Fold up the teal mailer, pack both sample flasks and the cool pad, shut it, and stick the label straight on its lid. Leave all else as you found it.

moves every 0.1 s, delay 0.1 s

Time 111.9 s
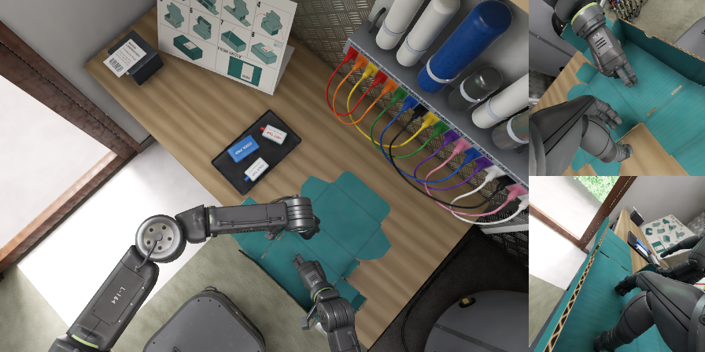C578 R523764235504600504451498587073t513496604i520582605m505582605r492533555l482533549e545706142 L515746270473588538431455557034t513484605i518438605m503438606r489407599l479428590e441685255

L501524500r500494499l499495499
Rt500505502 L501522501r500495499l499495499
L500516501r500496499l499495499
L500510501
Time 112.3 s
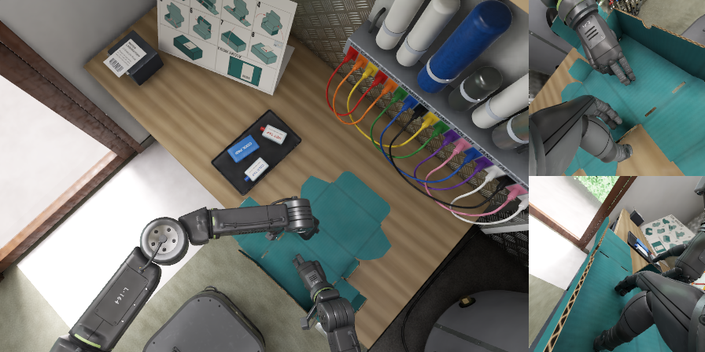C578 R523764235504600504451498587073t513497605i520582605m505582605r492533555l482533549e545706142 L515753270473588538431455557034t513484605i518438605m503438606r488399598l478420589e443689254

Ll500496499
Rt500505501i500497501m500498500 Ll500496499
Rt500511501i499493501m500494500r500500498l501500498 L500501500l499496498
Rt500518502i499490502m500491500 Ll499496498
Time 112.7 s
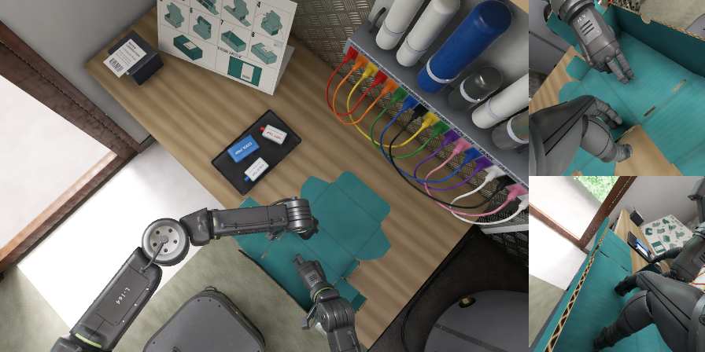C578 R523764235504600504451498587072t513497605i520581606m505582605r492533555l482533549e545706142 L515754270473588538431455557034t513484605i518438605m503438606r488398597l477415587e443690254

Ri499491501m500491500r500500497
Rt501519502l500500498
Rt501516501i500493500m500496500r500500498 Li500508501m500507500
Rt501513501i500495501m500500501r500500498l500500498 Lt500486500i500513499m500514498
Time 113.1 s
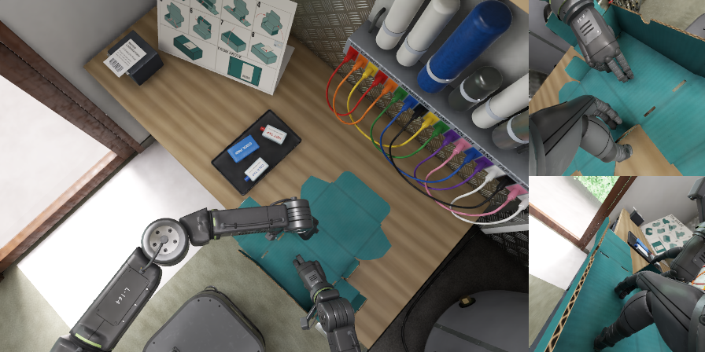C578 R523764235504600504451498587067t512497605i519580606m505575605r492533552l482533547e545706142 L515754270473588538431455557033t513484605i518438605m503438606r488398597l476412586e443690254

Rt500509501i500497501m500502501r499500498 Lt503469493i500519494m501518492
Rt500507500i500498500m500504500r499500498l500501498 Lt503470492i499518493m501517491
Rt500505500i500499500m500504500r500501499 Li499516491m501516489
Rt500504500i501500500m500505500l500501500 Lt504475487i499516490m500515489
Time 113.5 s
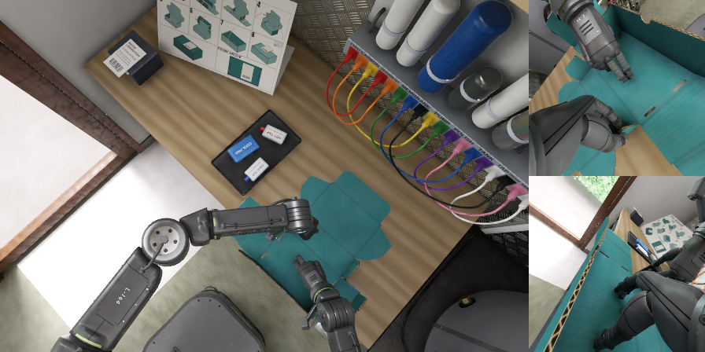C578 R523764235504600504451499587068t512497605i520580606m505575605r492533549l482534545e545706142 L515754270473588538431455557000t514466603i517455602m504453601r488398597l476412586e443690254

Rr500501501l500500501 Lt505469483
Rt500503501i500501500r500501502l500499502 Lt505468482i500513493m501512491
Rm500503501r500500502
Rt500502501r500500502l501499502 L500500500500500500500t504469482
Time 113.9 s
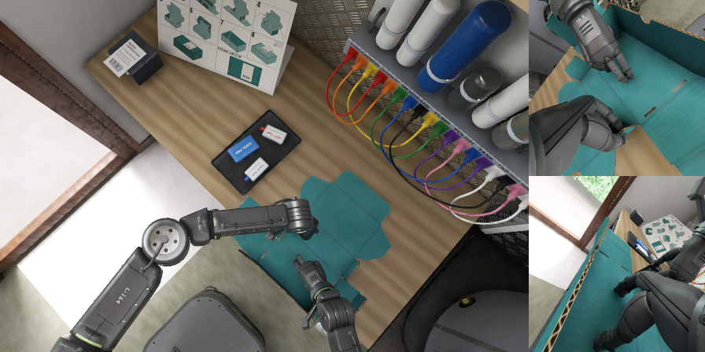C578 R524764235504600504451498587070t513497605i520580606m505579605r492535551l482534546e545706142 L516754270473589538431455557000t514466604i518456601m504455599r488398597l476412586e443690254

Rt500502500m500502500r500500502 Lt503468482m501511493
Rl500500502
Rm500503500
Rt500501500r500500501
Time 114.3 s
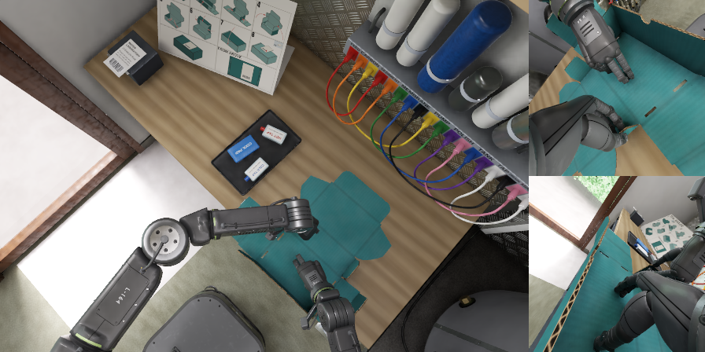C578 R524764235504600504451498587071t513496604i520580606m505579605r492534553l482533548e545706142 L516754270474589538431455557000t515466604i519456601m504456598r488398597l476412586e443690254

hold
L498501501
L497500501499500499500
L495499500498500498500
L493499497497500498500
L491499493
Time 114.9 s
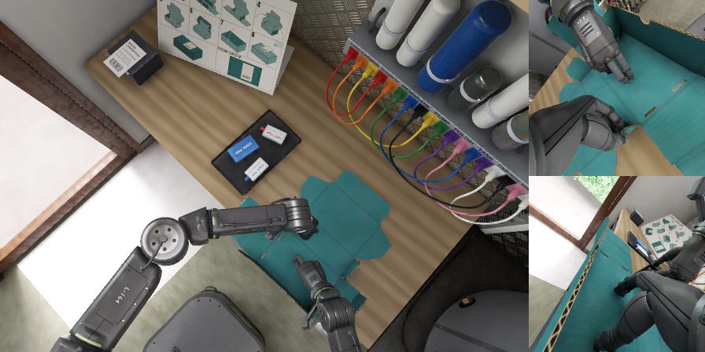C578 R524764235504600504451498587071t513496604i520580606m506580605r492534554l482533548e545706142 L515754270475589537431456558000t515466604i520456601m504456598r488398597l476412586e442690255

Rr500499501 L488499489
L486500486500499500500
L485503483
L484506482e484497508
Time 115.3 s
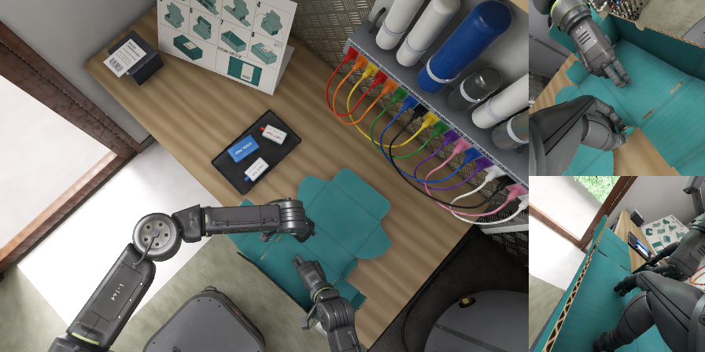C578 R523764235504600504451498587073t513495604i521581606m506581605r492534554l482533548e545706142 L513753268476590536430458558000t515466604i520456601m504457597r488398597l476412586e437690257

L484510481e485501506
L484514482e486503505
L484519484e488508503
L486522486e490509502
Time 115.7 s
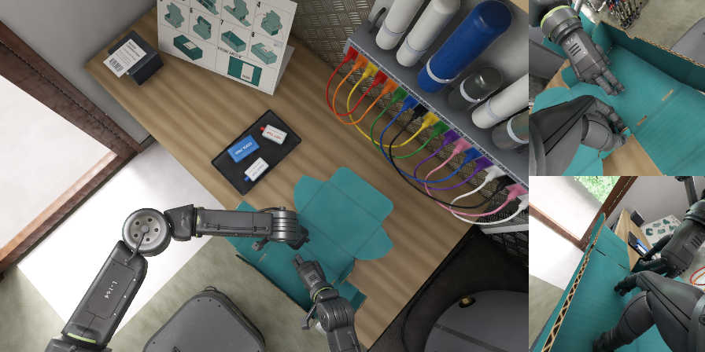C578 R523764235504600504451498587074t513495604i521581606m506582605r492533555l482533548e544706142 L508754263476590537430458557000t513468605i519457601m504459595r488398597l476412586e432689259

L488523489e493509501
L490524492498500501500
L492523496497500500500t504466481
L494522499496501499500t503466481
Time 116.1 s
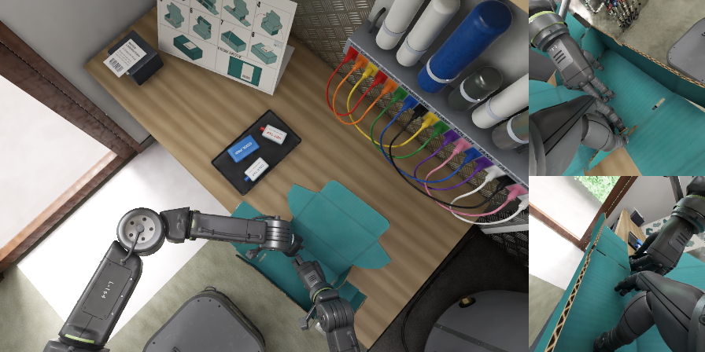C578 R523764234504600504451499587074t512496604i520582605m505582605r492533555l482533548e544707142 L505757258477590537430459558000t514469605i519458600m504461592r488398597l476412586e430690260

L495520502495501498500t501465481
L496519504495501498500t499465480
L498516505t498465480
Lt497465480
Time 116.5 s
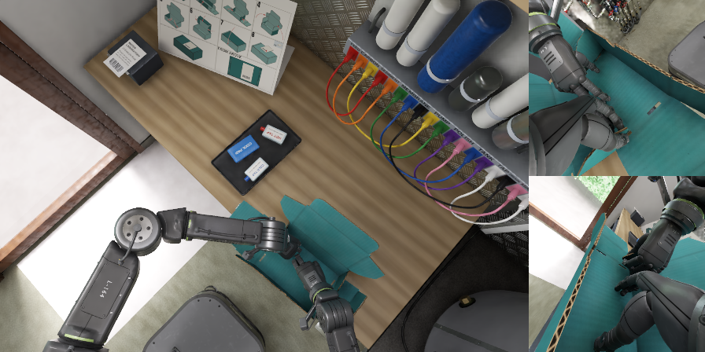C578 R523764234505600504451499587074t512496604i520582605m505583605r492533555l482533548e544707142 L504761257481592533429464560000t515469605i519459600m504461591r488398597l476412586e427693260

hold
hold
R502490500
R502470500
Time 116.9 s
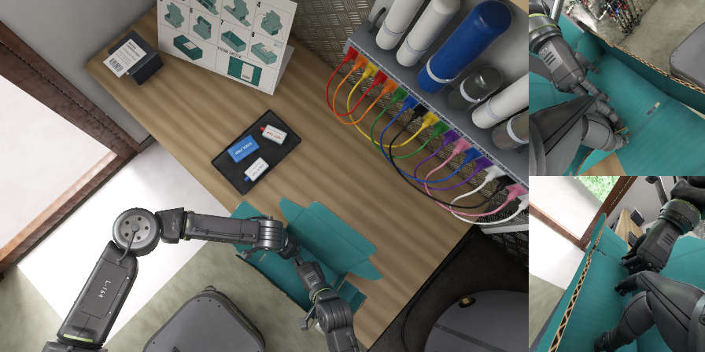C578 R523764234505600504451499587074t512496604i520582605m505583605r492533555l482533548e544707142 L504761257482593533428465560000t514469605i519459600m504461591r488398597l476412586e426693260

R502449502500500501500
R500436502t500499500i500501500r500500501l500500501 Lt501466481
R500433500500499501500t500499500 Lt500465481r499500500
R502434499501498501500 Lt499465480
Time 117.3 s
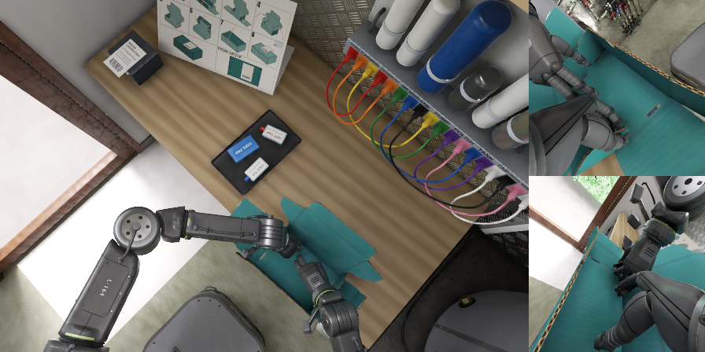C578 R523752234504600504451498587072t512497604i520582606m505582605r492533555l482533549e547702141 L504761257482593533428465560000t514469605i519459600m504461592r489398597l476412586e426693261

R506442493504493503500e511476489 Lt498465480
R510452487507488505500 Lt496464479r498501501
R513465482510484506500 Lt495464479
R516474480511482507500
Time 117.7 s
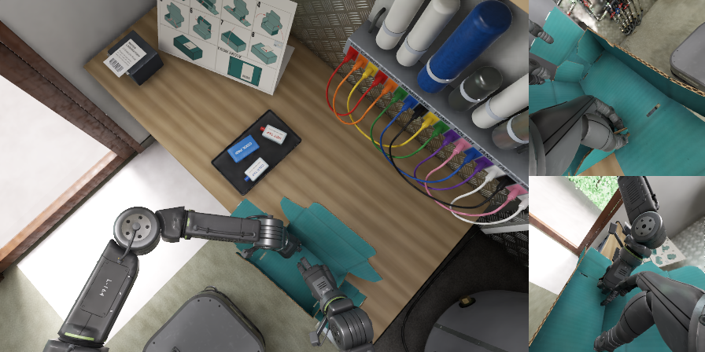C578 R524733232502600508447494584073t512496604i520582606m505582605r492533555l482533549e550694138 L504761257482593533428465560000t513469605i519459600m504461592r488398597l476412586e426693261

R521481476512482507500
R526484473512482507500
R534487466509486506500
R538490464506490504500
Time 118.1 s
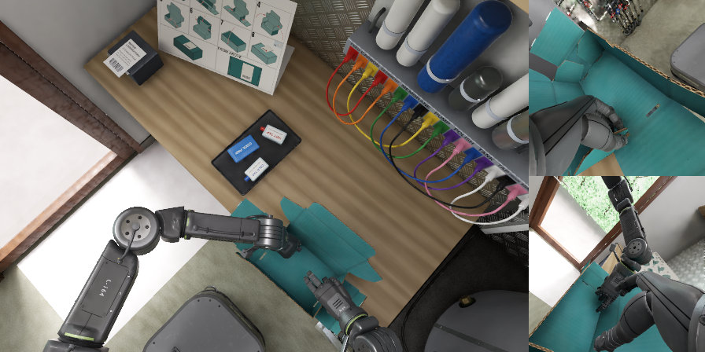C578 R530726225492598520433481571073t512496604i520582606m505582605r492533555l482533549e552696129 L504761257482593532428465560000t512469605i519459600m504460592r488398598l476412586e426693261

R531494472 Lt499465480r501500500
Lt498465480
R508500494 Lt497464479
Lt495464479r501500499
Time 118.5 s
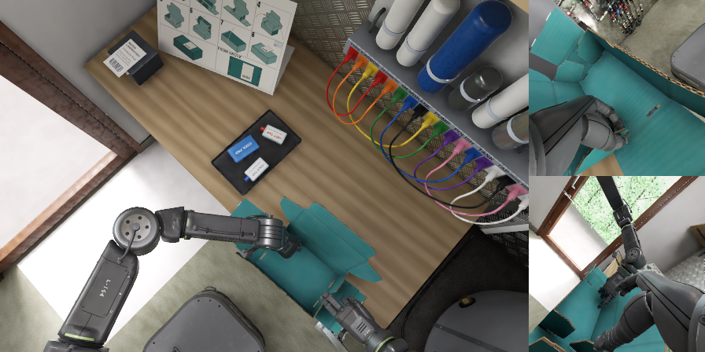C578 R539723216487596524428474564073t512496604i520582606m505582605r492533555l482533549e553696121 L504761257482593532428465560000t513469605i519459600m504460592r488398598l476412586e426693261

Lt494463478
Lt493463478
hold
L498511503499500502500
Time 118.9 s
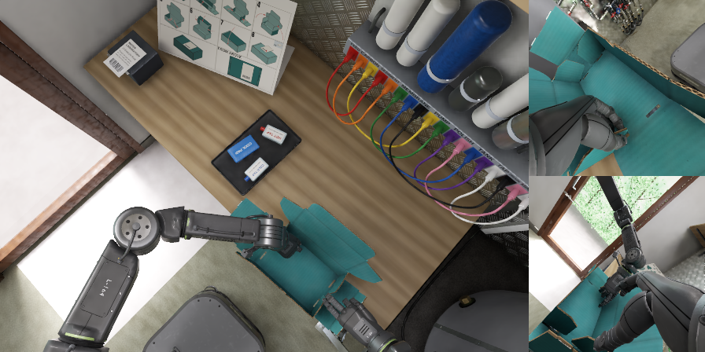C578 R540723215487596524428474564073t512496604i520582606m505582605r492533555l482533549e553696120 L504761257482593532428465560000t511469605i519459600m504460593r488398597l476412586e426693261

R500501503
hold
R501502503
hold
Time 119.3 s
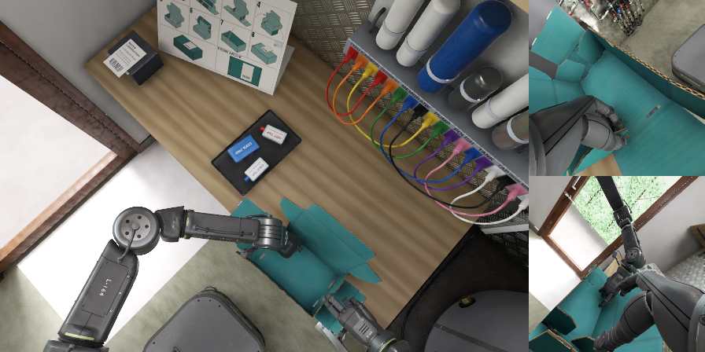C578 R540723215487596524428474564073t512496604i520582606m505582605r492533555l482533549e553696120 L504762257483593532427466560000t511469605i519460600m504460593r488398596l476412586e426693261

L498510503
hold
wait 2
Rt500498500i499502500m500502500r500499504l501499502
Rt500496499i499504499m499504500r499502522l501497512
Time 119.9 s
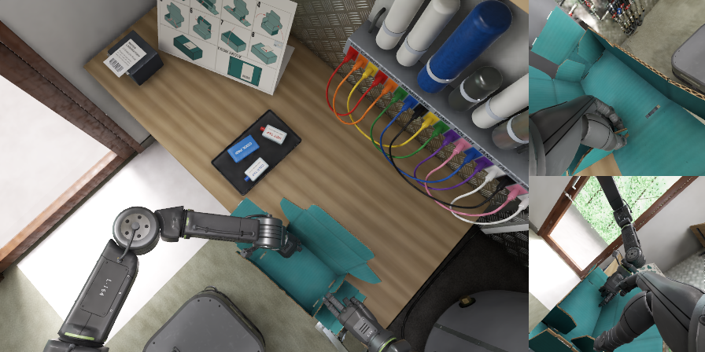C578 R540723216487596524428474564073t512496604i520583606m505582605r492533556l482533550e553697121 L504762258483593532427466560000t511469605i519459600m504460593r488398596l476412586e426693261

Rt501494499i498504499m498506500r498524542l499509533
Ri499504499m498506500r497546540l495537538
Rr499552522l493555522
Rt500499500i500502500r500529506l495542504
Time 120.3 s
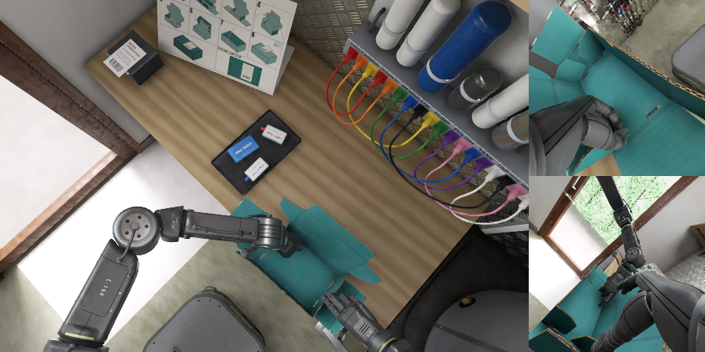C578 R540723215487596524428474564081t513490603i518588604m504589605r489565602l479554590e553697121 L504762258483593532427466560000t511469605i519459600m504460593r488398596l476412586e425693261

Rr500513499l500518496
Rr500507499l500507496
Rl500505497 L498511503498501502500
Rr500503499 L497513504496501500500
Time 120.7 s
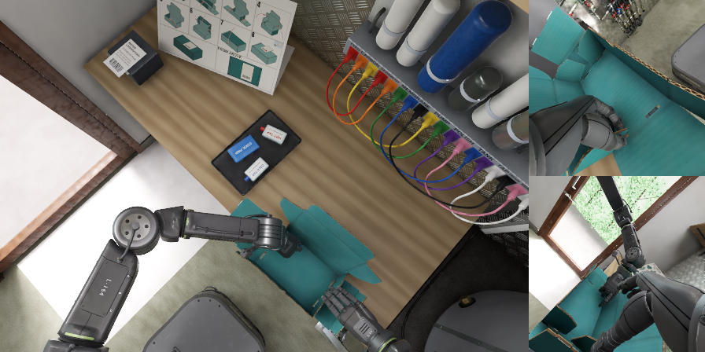C578 R540723215487596524428474564081t513489603i518588605m503589605r489588603l477585587e553697121 L504762258483593532427466560000t511469605i519459600m504460593r488398596l476412586e425693261

Rl500501500 L497514504494502497500
L497515505493502495500
Rl500500501 L497515504493502495500t498464479r502501502
L497514503494502496500t497463479r504503503
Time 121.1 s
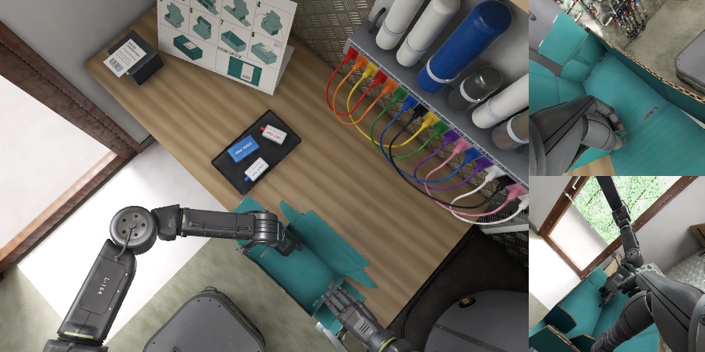C578 R540723216487596524428474564081t513489603i518588605m503589605r489590602l476588586e553697121 L504763258488596527426473562000t509469604i519460600m504459594r486397596l476412586e423695261

L497513502t496463478r506505504
L498511502497501501500t495462477r509506504
Lr511508504
Rl500502499 L499510501499501503500t495462476r513510504
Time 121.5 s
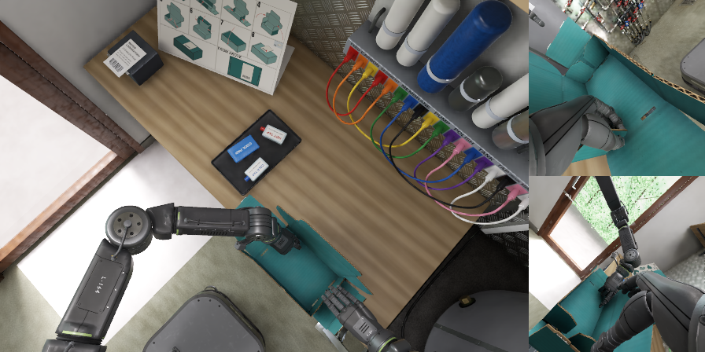C578 R540723216487596524428474564081t513489603i518588605m503589605r489590602l477586587e553697121 L504764259494597523425480564000t507468604i519459600m504458595r486396598l476412586e420697261

hold
L498510501
hold
R508500493t500505501i500494501m500494500r500494500l500496502
R522500478500502500500t500511501i500489501m500489500r500488500l500491505e502495479
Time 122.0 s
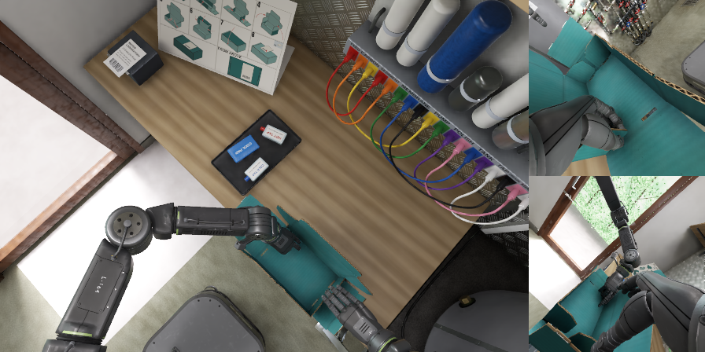C578 R540723216487596524428474564081t513489603i518588605m503589605r489590602l476588586e553697121 L504764259494597522425481563000t506468604i519459600m504458595r491397598l476412586e420697261

R538503463t500512501i500490500m500488500r500488500e502495468
R549507453t500506500i500494499m500495500r500495500l500493503e501495463
R551518452t500505500i500500499m500495500r500496500l500498501e499500467
R547533456501500501500m500499500l500498501e496507472
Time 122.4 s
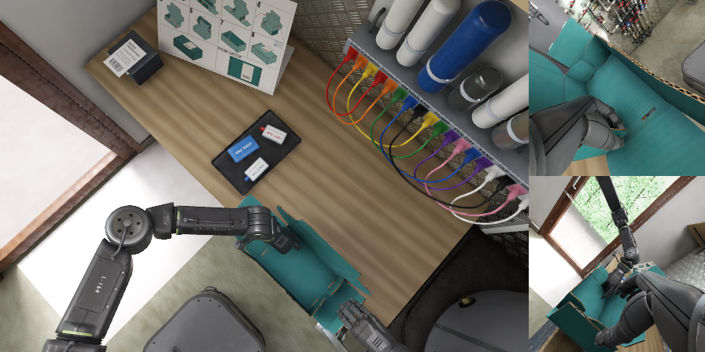C578 R549724207488596524429474565063t513501605i518576606m503578605r490578602l476579590e553695113 L504764259494597522425481563000t506468604i519459600m504458595r491396597l476412586e420697261

R533548470501500502500t500509500i500497500m500497500e495514485
R513558489502500503500t500503500i500499500m500499500
R493550509503500504500t500499500i500499500m500499500
R478529523504499504500
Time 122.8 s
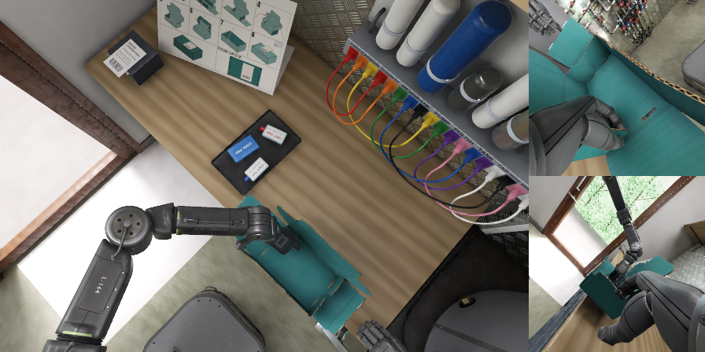C578 R560736196486596526429472565055t513508605i518574606m503575605r490575602l476577591e552699107 L504764259494597522425481563000t506468604i519459600m504458595r491397598l476412586e420698261

R470507530503499504500
R467494532
R465491534501500501500
R462493537e500501521
